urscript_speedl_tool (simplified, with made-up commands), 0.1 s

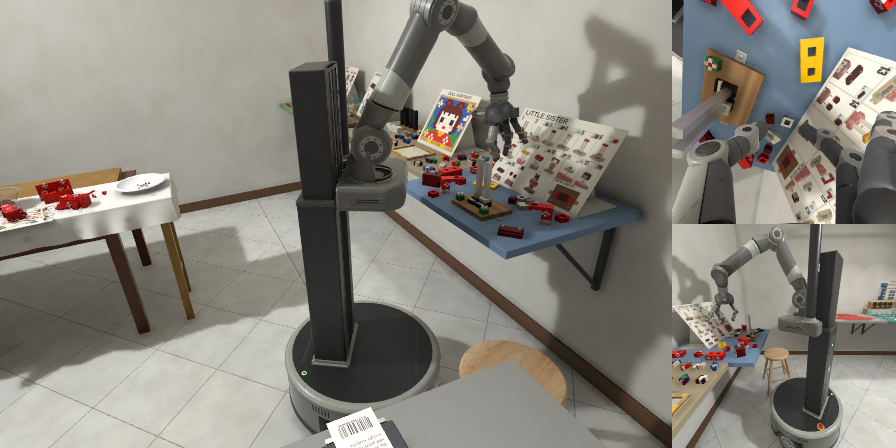R 551 481 1440, 10 99 -11, 72 0 69, 42, tips 0 -34 176, 30 120 161, 0 32 178, -30 124 157. Base. Camera 1427, -3 45 89, 100 7 0

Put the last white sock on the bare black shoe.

speedl(in_tool([-0.015, -0.019, 0.047, -0.12, 0.26, -1.29]), a=5)
rq_move(184)
set_thumb([0.000, 0.000, 0.000])
set_index([0.000, 0.000, 0.000])
set_middle([0.000, 0.000, 0.000])
set_ring([0.000, 0.000, 0.000])
set_base([0.000, 0.000, 0.00])
